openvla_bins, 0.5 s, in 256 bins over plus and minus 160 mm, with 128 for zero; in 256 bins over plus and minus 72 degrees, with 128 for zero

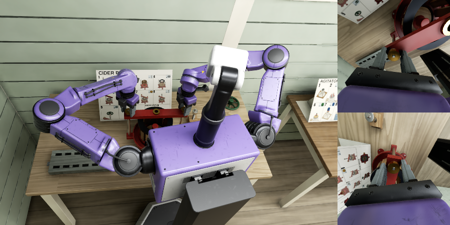R 74 -14 1211, -9 62 78, 47 71 -52, 41. L -193 -6 1171, -10 62 77, 84 47 -27, 41. Base. Camera 1198, 9 -62 -78

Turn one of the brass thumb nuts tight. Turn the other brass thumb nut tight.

128 128 128 137 66 50 111 128 128 128 137 66 50 111 128 128 128
